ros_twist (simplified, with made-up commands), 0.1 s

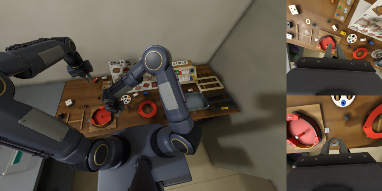R 313 128 921, 0 0 -100, 0 -100 0, 31. L 472 262 1117, 0 0 -100, 27 -96 0, 16. Base. Camera 39 -9 1588, 49 -8 -87, -16 -99 0

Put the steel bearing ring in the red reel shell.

right_twist: {linear: {x: 0.024, y: 0.235, z: -0.004}, angular: {x: 0.00, y: 0.00, z: 0.00}}
right_gripper: {position: 0.025}
left_twist: {linear: {x: 0.000, y: 0.000, z: 0.000}, angular: {x: 0.00, y: 0.00, z: 0.00}}
left_gripper: {position: 0.016}
cmd_vel: {linear: {x: 0.000, y: 0.000}, angular: {z: 0.00}}
